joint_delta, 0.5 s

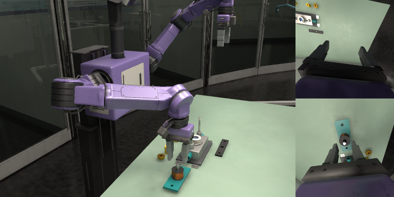R joints 128 63 52 108 -45 -99 -24, 481 -311 92, 0 0 -100, -100 -4 0, 42. L joints 153 34 54 76 9 -139 86, 475 242 393, 0 0 -100, 0 100 0, 94. Torso joints 683. Base. Camera 793 -1079 609, -45 82 -35, 88 47 -3

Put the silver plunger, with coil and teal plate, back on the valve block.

R479500493501472528493490 L500499500499500500500500 B500500500
